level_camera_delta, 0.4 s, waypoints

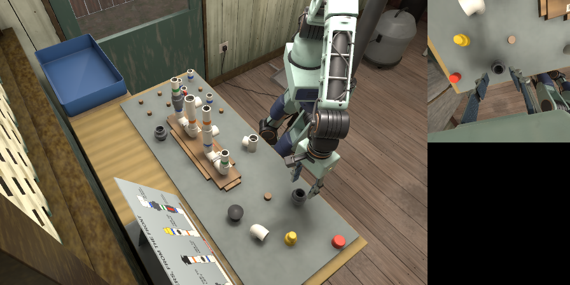R 262 807 461, 0 100 1, -56 0 83, 58. Base. Camera 926, -1 79 61, 100 1 0

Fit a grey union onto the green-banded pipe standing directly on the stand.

R500546500499499500500 B500500500
